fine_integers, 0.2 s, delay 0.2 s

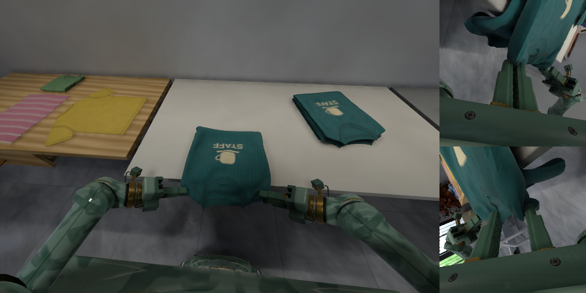R 338 -123 26, 31 80 -51, -16 -48 -86, 30. L 334 141 28, 32 -79 -51, 16 -49 86, 3. Base. Camera 165 6 488, 62 5 -78, 8 -100 0
33819,-12338,2629,-20801,3621,-2341,2971,33413,14134,2765,20889,3668,2538,302,0,0,0

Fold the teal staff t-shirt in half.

33328,-13664,3230,-20799,3625,-2336,4372,33411,14131,2768,20886,3652,2547,0,-22,1,0
